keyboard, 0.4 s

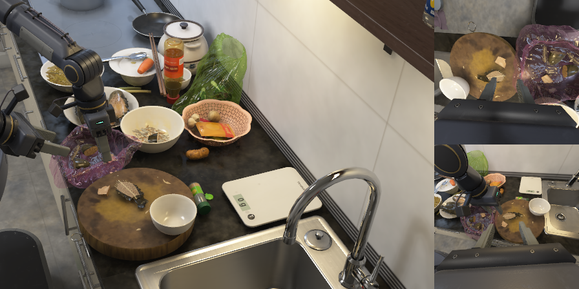R -296 820 1022, 62 62 49, 62 -1 -78, 54. L -219 943 1150, 18 97 -14, -36 20 91, 44. Camera 1079, 4 62 79, 100 -6 0

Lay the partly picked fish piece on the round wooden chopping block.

L> a3 r2 w44 k4 q14 j3 x13
